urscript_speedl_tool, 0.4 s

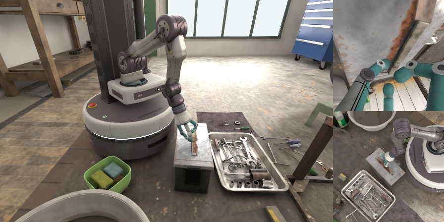R 102 461 584, 37 87 -34, 83 -47 -31, 9, tips 0 -3 125, 14 8 91, -14 8 91. Camera 656, 0 48 88, 100 1 0

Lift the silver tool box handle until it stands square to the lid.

speedl(in_tool([0.000, 0.001, -0.001, 0.00, 0.00, 0.00]), a=5)
rq_move(237)
set_thumb([0.000, 0.005, -0.004])
set_index([0.000, 0.000, 0.000])
set_middle([0.000, 0.000, 0.000])
